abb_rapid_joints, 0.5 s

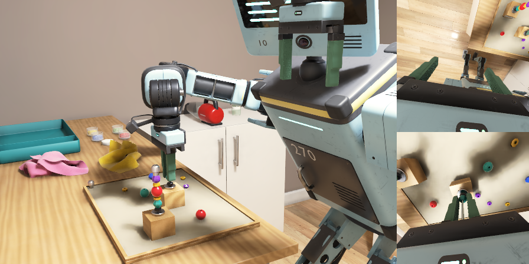R joints 138 29 -97 100 -76 89 -110, 501 -107 92, 0 0 -100, 0 -100 0, 19. L joints 17 139 56 101 145 -103 50, 362 237 362, 0 0 -100, 0 -100 0, 110. Torso joints 338. Base. Camera 835 784 445, -41 -88 -25, -90 43 -3
T_ROB_R: MoveAbsJ [137.6,28.8,-96.5,100.1,-76.0,88.9,-109.6], vmax, fine, tool0;
T_ROB_R: g_MoveTo 18.9;
T_ROB_L: MoveAbsJ [17.4,139.4,55.8,101.3,144.8,-103.2,49.9], vmax, fine, tool0;
T_ROB_L: g_MoveTo 110.0;
Set_torso [337.5];
Set_base [0.0,0.0,0.0];

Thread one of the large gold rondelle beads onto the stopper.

T_ROB_R: MoveAbsJ [137.2,29.1,-96.6,100.4,-76.4,88.4,-109.5], vmax, fine, tool0;
T_ROB_R: g_MoveTo 32.9;
Set_base [-0.2,-0.2,0.0];
